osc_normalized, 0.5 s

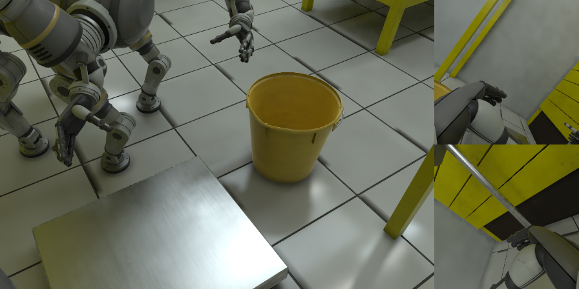R 312 -464 431, 77 -61 -17, -64 -73 -25, 81, tips 13 -10 103, 18 89 104, 3 90 105, -11 90 102, -24 88 86. L 502 -44 428, -47 -87 -11, -87 48 -8, 81, tips 13 10 103, 18 -89 104, 3 -89 105, -11 -90 102, -24 -88 86. Camera 673 -907 941, -16 69 -71, 97 23 1

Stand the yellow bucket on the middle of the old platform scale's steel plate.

[0.033, 0.002, -0.188, 0.005, -0.024, -0.001, -1.00, 0.000, 0.000, 0.000, 0.000, 0.000, 0.000, 0.000, 0.000, 0.000, 0.000, 0.000, 0.000, 0.000, 0.000, 0.000, 0.035, -0.002, -0.165, 0.006, -0.023, -0.001, -1.00, 0.000, 0.000, 0.000, 0.000, 0.000, 0.000, 0.000, 0.000, 0.000, 0.000, 0.000, 0.000, 0.000, 0.000, 0.000]
